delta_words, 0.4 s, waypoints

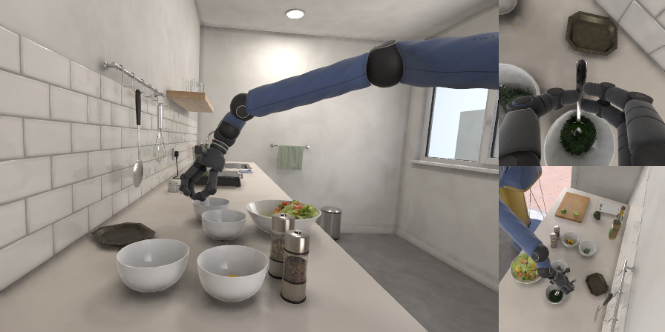R -178 198 834, -41 87 -29, -73 -12 68, 2, tips 0 -15 158, 15 10 159, -15 9 160. Camera 291, 1 10 99, 100 -5 0

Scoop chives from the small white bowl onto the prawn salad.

R right 13 down 6 away 6 tipaway 3 ccw 1 tipright 4 close 2t500503498i500499499m500498499
